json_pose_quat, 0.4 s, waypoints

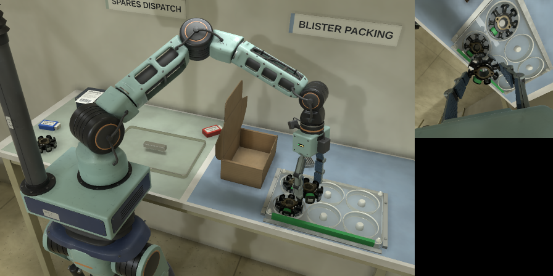R 270 -535 133, -8 -12 -99, 89 -45 -2, 86. Base. Camera -660 -565 897, 77 29 -56, 36 -93 1
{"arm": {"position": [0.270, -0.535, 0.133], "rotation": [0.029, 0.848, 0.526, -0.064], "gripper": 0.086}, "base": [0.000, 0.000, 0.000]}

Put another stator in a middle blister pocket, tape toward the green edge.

{"arm": {"position": [0.278, -0.587, 0.104], "rotation": [0.022, 0.919, 0.387, -0.070], "gripper": 0.076}}
